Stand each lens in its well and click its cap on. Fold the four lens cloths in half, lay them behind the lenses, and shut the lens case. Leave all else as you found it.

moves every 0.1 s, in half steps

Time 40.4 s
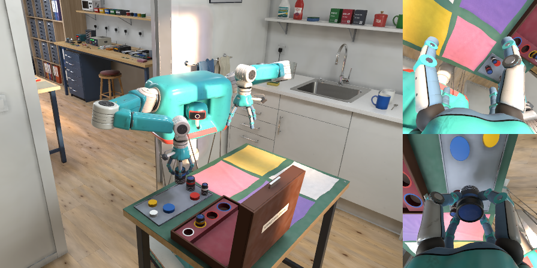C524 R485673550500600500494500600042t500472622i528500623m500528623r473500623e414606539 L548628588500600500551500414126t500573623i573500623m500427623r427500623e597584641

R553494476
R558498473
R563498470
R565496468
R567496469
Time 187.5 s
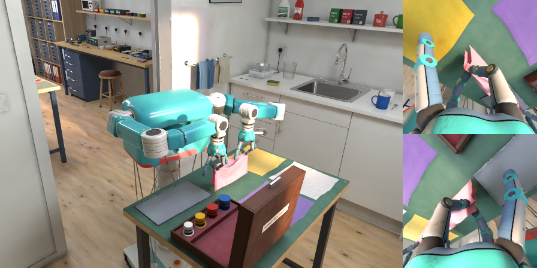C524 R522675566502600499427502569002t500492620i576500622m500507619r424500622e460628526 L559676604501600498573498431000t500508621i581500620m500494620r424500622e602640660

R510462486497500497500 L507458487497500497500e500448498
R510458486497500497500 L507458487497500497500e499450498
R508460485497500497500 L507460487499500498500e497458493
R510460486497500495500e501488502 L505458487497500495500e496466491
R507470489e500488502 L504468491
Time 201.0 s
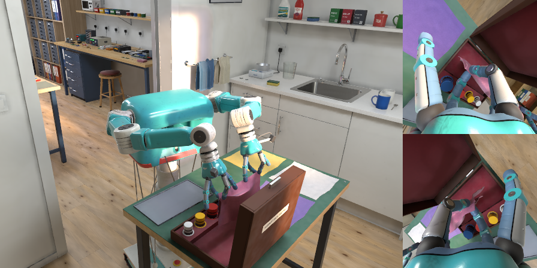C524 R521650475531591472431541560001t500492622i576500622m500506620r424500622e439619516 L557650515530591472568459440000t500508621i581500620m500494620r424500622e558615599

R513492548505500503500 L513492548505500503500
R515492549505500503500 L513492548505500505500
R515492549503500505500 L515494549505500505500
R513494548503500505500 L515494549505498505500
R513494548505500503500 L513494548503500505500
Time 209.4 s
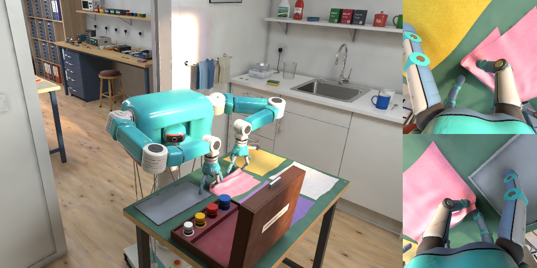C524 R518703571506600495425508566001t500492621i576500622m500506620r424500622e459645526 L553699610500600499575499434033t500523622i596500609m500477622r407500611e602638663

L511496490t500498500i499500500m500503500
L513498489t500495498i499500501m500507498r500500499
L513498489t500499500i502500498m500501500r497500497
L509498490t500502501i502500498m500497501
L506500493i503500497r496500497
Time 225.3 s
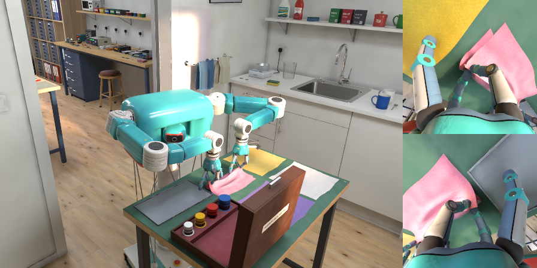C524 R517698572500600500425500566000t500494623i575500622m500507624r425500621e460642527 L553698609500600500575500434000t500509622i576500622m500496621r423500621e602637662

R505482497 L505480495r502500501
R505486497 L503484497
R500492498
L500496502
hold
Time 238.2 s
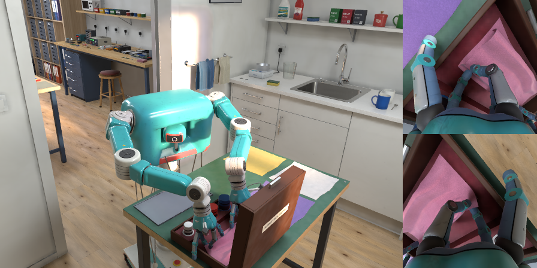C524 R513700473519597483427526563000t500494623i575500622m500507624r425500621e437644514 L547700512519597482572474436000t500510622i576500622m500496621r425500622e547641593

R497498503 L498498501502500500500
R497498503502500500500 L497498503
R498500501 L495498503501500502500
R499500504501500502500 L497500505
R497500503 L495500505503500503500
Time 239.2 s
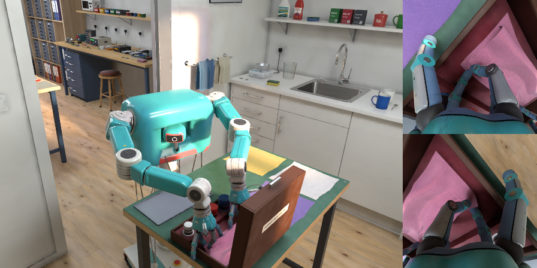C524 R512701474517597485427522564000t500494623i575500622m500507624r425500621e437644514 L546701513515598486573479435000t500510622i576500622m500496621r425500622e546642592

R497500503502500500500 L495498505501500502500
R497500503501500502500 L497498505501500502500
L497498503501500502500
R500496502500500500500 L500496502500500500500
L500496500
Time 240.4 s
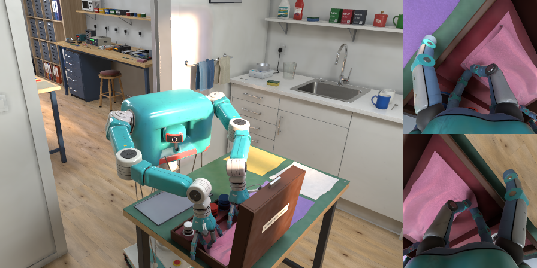C524 R512701475516598486426521564000t500494623i575500622m500507624r424500621e438644514 L545701514514598487573481435000t500510622i576500622m500496621r424500622e546642592

R500494500t500490500i516500491m500508499r484500491 L502494499499500498500t500506501i516500491m500489502r485500491
R500492500t500488500i515500491m500511499r485500491 L502494499499498498500t500508501i515500491m500486502r486500491
Rt500489501i511500492m500512500r489500492 L500494500499500498500i511500492r489500492
Rt500495501i508500494m500507501r492500493 Li506500495r492500493
hold
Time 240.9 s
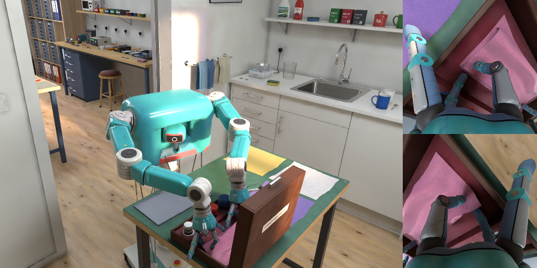C524 R512701474516598486426521564022t500482623i592500612m500517623r407500611e438644514 L546700513516598486573479435021t500517623i593500612m500483623r407500611e546642592

Li503500497
Ri503500497r498500499 Li503500497
L500498502i503500497r499500500
Li502500498
Ri503500497
R500496502 L498494501
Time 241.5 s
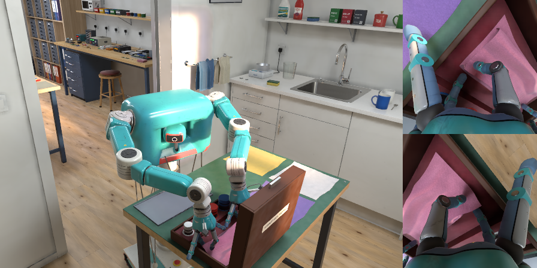C524 R512701474516598486426521564023t500482624i594500611m500518623r403500608e438644514 L546700513515598486573479435022t500518623i592500612m500482623r403500608e546642592

R500484500 L500486500499500498500i502500498
R502470499497500497500 L502472499497500495500i502500498
R502458499 L504460499i504500496
R500450502497500497500 L502450500497500497500
R498444501 L500444502
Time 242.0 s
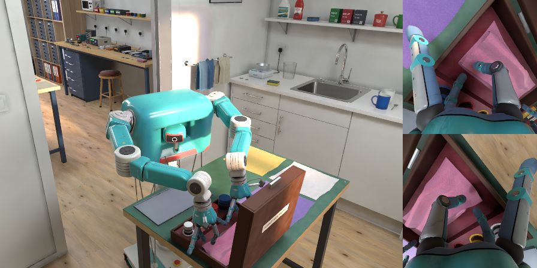C524 R512693474518597484427524564023t500482624i594500611m500518623r403500608e437640514 L546693513518597484572476435022t500518623i592500612m500482623r404500609e548638593

R497442503 L497444503
R497444505 L497444503
R497448505 L496448507
R498452510502502500500 L497450514501500502500
R500452518 L500454518
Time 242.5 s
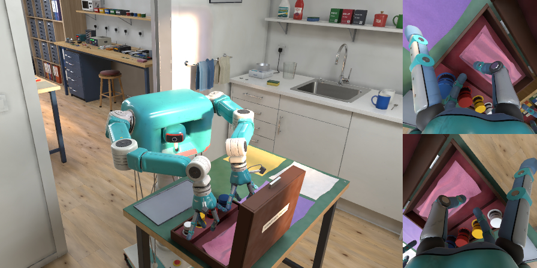C524 R512679475518597484427524564023t500482624i594500611m500518623r403500608e435633513 L546679514518597484573476435022t500518623i592500612m500482623r404500609e551630594

R500456527501500502500 L504456528501498502500
R499458531503498505500 L506456536503498503500
R502458535505500505500 L508458543505500505500
R505462540505500505500 L508464545505500505500
R504472536 L507472541505500503500
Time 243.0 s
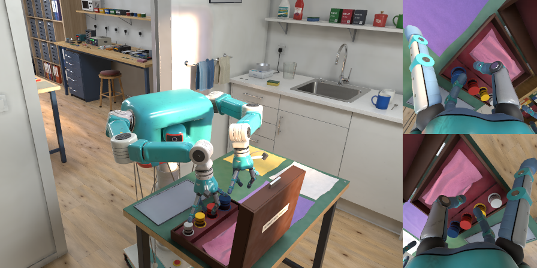C524 R512668484514598487426519565023t500482624i594500611m500518623r403500608e436627513 L548668524515598487574480435022t500518623i592500612m500482623r404500609e562625599

R502480525501500502500 L503480530503500503500
R499488512 L501490515
R499494506502500500500 L501496506
hold
hold
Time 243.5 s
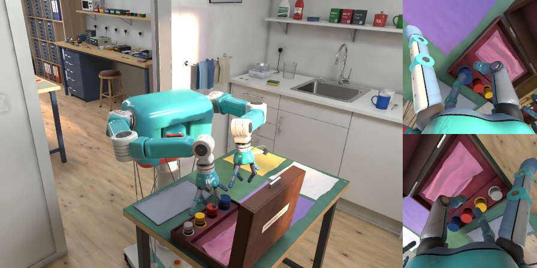C524 R512666487513598489426517565023t500482624i594500611m500518623r403500608e436626514 L548666528513598488574482435022t500518623i592500612m500482623r404500609e565624601

hold
B500500501
B501500510
B502500526
R503498503 L501496502 B503501543
B504502554
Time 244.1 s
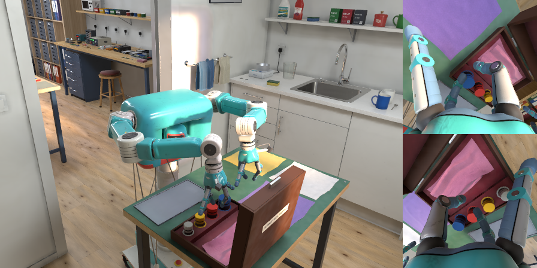C524 R523666490514598490422518560023t500482624i594500611m500518623r403500608e445626511 L556666533514598490578482440022t500518623i592500612m500482623r404500609e567623608

L501498502 B504504560
L502500500 B505506559
B504509550
B503512534
L494496499 B502513521
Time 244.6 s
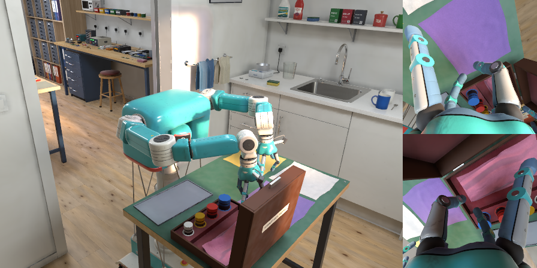C524 R552666502516599493411517542023t500482624i594500611m500518623r403500608e471626507 L576666551516598493589483458022t500518623i592500612m500482623r404500609e571624627

hold
R494496501 L496496499
L496496499
hold
hold
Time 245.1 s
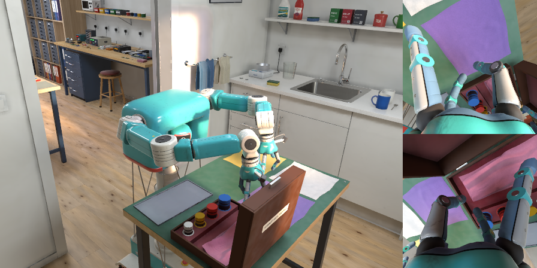C524 R553666503516598493411518542023t500482624i594500611m500518623r403500608e472626507 L576666552516598493589482459022t500518623i592500612m500482623r404500609e571623627

R500496502
hold
hold
hold
B500500502
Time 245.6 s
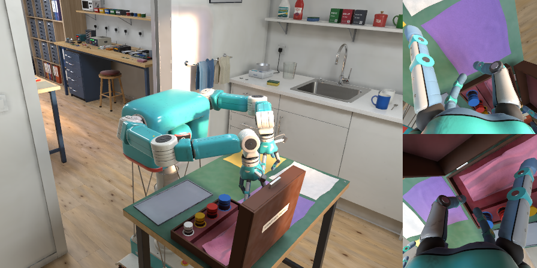C524 R553666503516598493411517541023t500482624i594500611m500518623r403500608e472626507 L576666552516598493589482459022t500518623i592500612m500482623r404500609e571623628

B500500512
B501500529
R501498502 B501501545
R503498503 L503498503 B500502554
L501498502 B500504561
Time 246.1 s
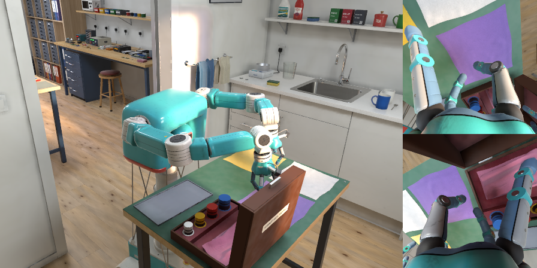C524 R567666515517598495406517530023t500482624i594500611m500518623r403500608e487626508 L584666566517598495594482470022t500518623i592500612m500482623r404500609e570623640

R500496502 B500507563
B500509559
B501512550
B501514539
B501516523
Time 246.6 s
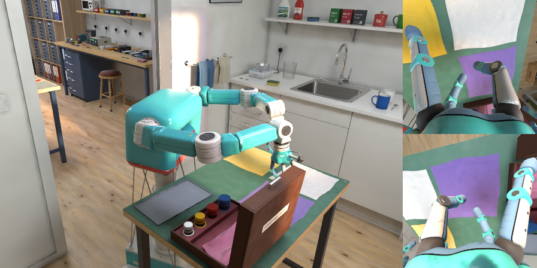C524 R587666536517598498402517511023t500482624i594500611m500518623r403500608e510626514 L594666589518598498598482489022t500518623i592500612m500482623r404500609e565623660

R495496497
hold
L498496500
hold
hold
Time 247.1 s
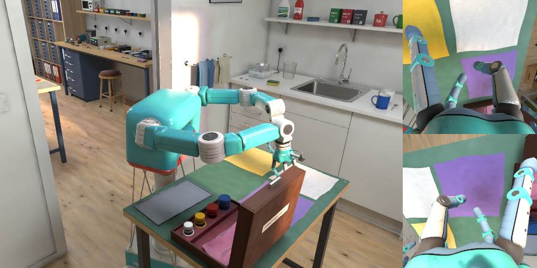C524 R589666539517598499402517508023t500482624i594500611m500518623r403500608e512626515 L594666593518598499598482492022t500518623i592500612m500482623r404500609e564623662

hold
hold
R492498519500504500500t500494500m500506500 L499500520500504500500t500507500m500493500 B500500500
R482500541501508502500t500487500m500513500 L501500541501508502500t500514500m500487500
R474500566501512504500 L503500564501512504500t500512500
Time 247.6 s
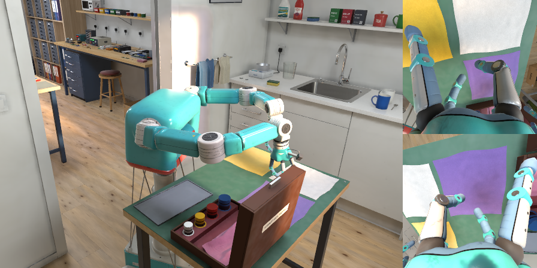C524 R587666544517599499402517511032t500477624i594500611m500522623r403500608e512626516 L594666598517599499598483489033t500524623i592500612m500478623r404500609e565624667

R473506572501518504500 L506506571501518504500
R472510576501518504500 L507512576503518505500m500496500
R467506580503518505500 L502508577503518505500
R467508580503516505500 L501506574501518504500
R471510579501516504500 L503510575501518506500
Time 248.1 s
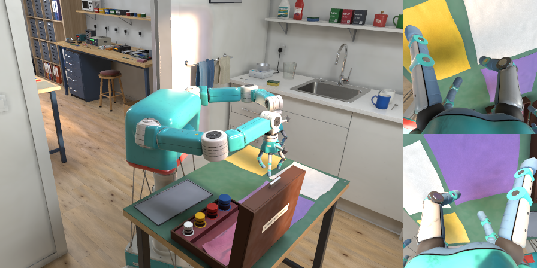C524 R580669564512599498405512527048t500469624i594500611m500531623r403500608e516627521 L596669617513599498595487472048t500531623i592500612m500469623r404500609e569626687

R472512582501516504500 L503514575503516507500
R472512582503518505500 L501512572503516505500
R470512581503516505500 L500512570501516504500
R475512580503516505500 L502514570501516504500
R475516580501516504500 L502516570503516505500
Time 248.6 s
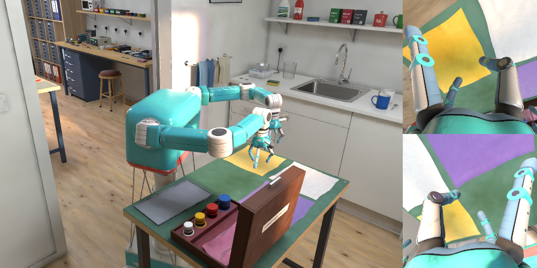C524 R572673586507600498410507542048t500469624i594500611m500531623r403500608e521628532 L597673637508600498590492458048t500531623i592500612m500469623r404500609e568629706

R475518580501516504500 L501516566503516505500
R475518580503516503500 L499518564501514504500
R475518578503516503500 L500520562501514504500
R475520578501514504500 L498522561501516504500
R476522576501514504500 L498522559501516502500
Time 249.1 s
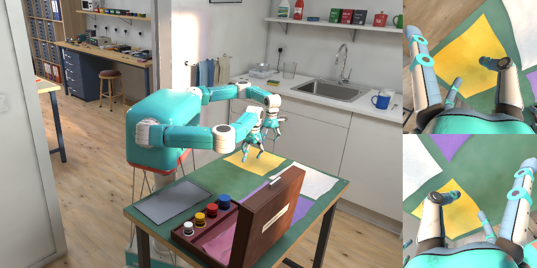C524 R566679605504600499416504554048t500469624i594500611m500531623r403500608e525631546 L597679653503600498584496446048t500531623i592500612m500469623r404500609e564631720

R475524578501516504500 L498524559503516503500
R476524576501514502500 L497524555503514505500
R481520561501512502500 L496520544501512504500
R488512540501508502500 L497512530500508502500
R493504519502504500500 L499504514
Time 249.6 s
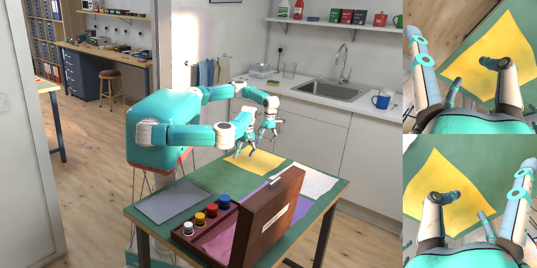C524 R561685624500600499424500565048t500469624i594500611m500531623r403500608e527634561 L596685667500600500576500435048t500531623i592500612m500469623r404500609e560633730

hold
hold
hold
hold
R498506501 L498506500
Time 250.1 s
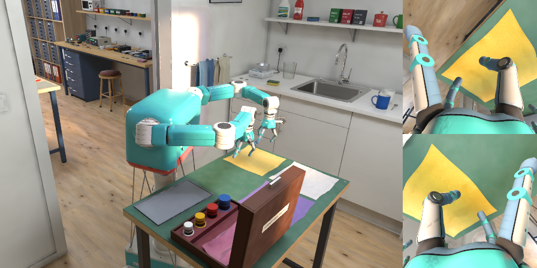C524 R560686626500600500424500565048t500469624i594500611m500531623r403500608e527635561 L596686668500600500576500435048t500531623i592500612m500469623r404500609e559633730

R498518501 L498518500
R498528500 L499528498
R498534500 L499534498
R498538500 L499538498
R498538501 L499538498
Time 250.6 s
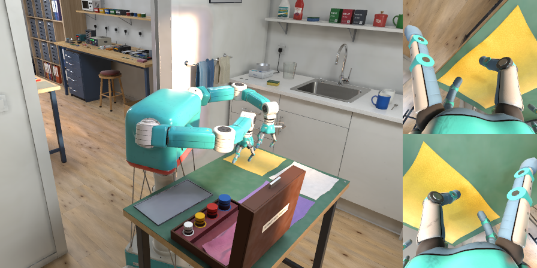C524 R560694625500600500424500565048t500469624i594500611m500531623r403500608e526639561 L596694667500600500576500435048t500531623i592500612m500469623r404500609e560637729

R498538501 L499538498
R498536500 L499538498
R498528500 L499530498
R498520500 L498518500
L498506501
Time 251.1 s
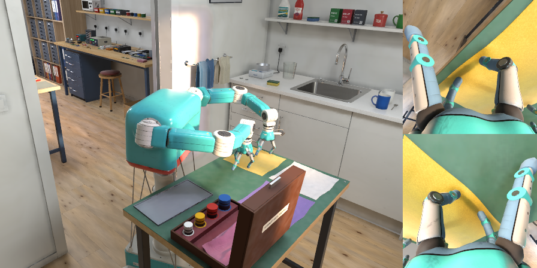C524 R560704625500600500424500565048t500469624i594500611m500531623r403500608e526644561 L597704666500600500576500435048t500531623i592500612m500469623r404500609e560642728

L498500501
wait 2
R498498501 L498498500
R498502501 L498500500
R498504500 L498504500
R498502500 L500504502
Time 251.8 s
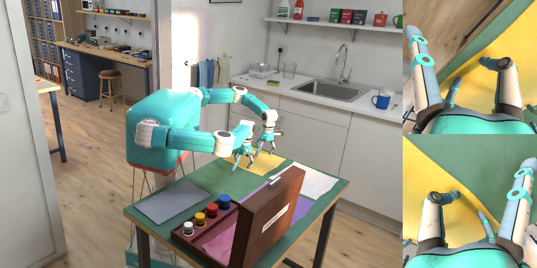C524 R560704626500600500424500565048t500469624i594500611m500531623r403500608e526644561 L596704666500600500576500435048t500531623i592500612m500469623r404500609e560642728

R498504500 L500504502
Rm500501500
hold
Rt500500499 Lt500501501
hold
Lm500499501
hold
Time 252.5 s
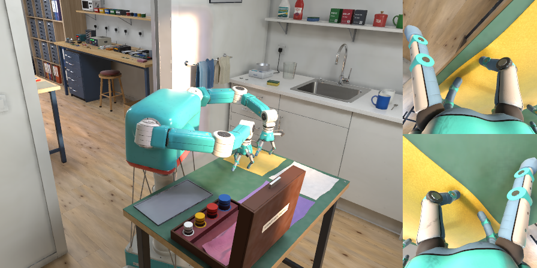C524 R560704626500600500424500565049t500468623i594500610m500531623r403500608e526645561 L597704666500600499576500435048t500531623i592500612m500469623r404500609e560642728

hold
R498502501t500507501i502500498m500493501 L497504503t500492500m500508500
R495502503t500511501m500489501 L495504505t500488500m500512500
R492504506m500489500 L492504508m500512500
R490506506t500504498m500494498 L490506508t500495498i504500497m500508498
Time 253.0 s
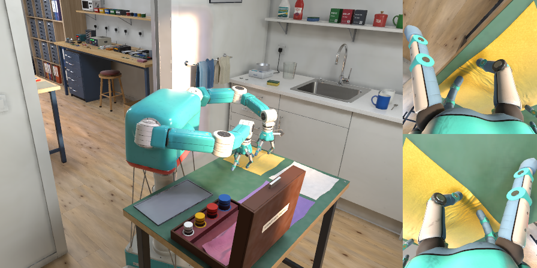C524 R559704626500600500424500565038t500475624i594500611m500526624r403500608e526645562 L596704667500600500576500435035t500523624i592500612m500474624r404500609e560642729

R493504504t500508497i501500499m500488496r502500502 L492504506t500492496i501500499m500513495r503500502
R493504504t500511496i497500502m500485495r506500505 L492504506t500491496i497500502m500514494r506500505
R490502506i495500504m500488496r507500505 L492502506i494500504m500512496
R490502508i495500504r506500505 L492500506i495500504m500506498r505500504
Rt500505499i497500502m500496499r505500504 Li494500504r505500504
